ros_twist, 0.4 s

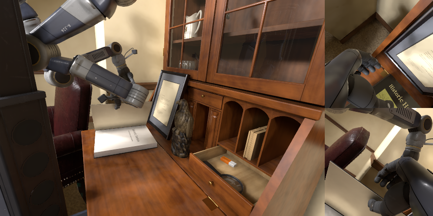R 258 -59 926, 44 50 -75, 50 56 67, 34, tips 15 22 125, 21 71 125, 4 71 125, -12 72 122, -28 74 109. L 451 -69 957, -31 -63 -71, -75 -29 59, 70, tips 15 -4 125, 21 -89 126, 4 -89 125, -12 -90 122, -27 -92 108. Camera -335 -458 1127, 92 26 -31, 29 -96 4

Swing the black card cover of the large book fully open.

right_twist: {linear: {x: 0.132, y: 0.105, z: 0.078}, angular: {x: 0.00, y: 0.00, z: 0.00}}
right_gripper: {position: 0.034}
right_thumb: {thumb_x: 0.000, thumb_y: 0.000, thumb_z: 0.000}
right_index: {index_x: 0.000, index_y: 0.000, index_z: 0.000}
right_middle: {middle_x: 0.000, middle_y: 0.000, middle_z: 0.000}
right_ring: {ring_x: 0.000, ring_y: 0.000, ring_z: 0.000}
right_little: {little_x: 0.000, little_y: 0.000, little_z: 0.000}
left_twist: {linear: {x: -0.006, y: -0.016, z: 0.007}, angular: {x: 0.00, y: 0.00, z: 0.00}}
left_gripper: {position: 0.070}
left_thumb: {thumb_x: 0.000, thumb_y: 0.000, thumb_z: 0.000}
left_index: {index_x: 0.000, index_y: 0.000, index_z: 0.000}
left_middle: {middle_x: 0.000, middle_y: 0.000, middle_z: 0.000}
left_ring: {ring_x: 0.000, ring_y: 0.000, ring_z: 0.000}
left_little: {little_x: 0.000, little_y: 0.000, little_z: 0.000}
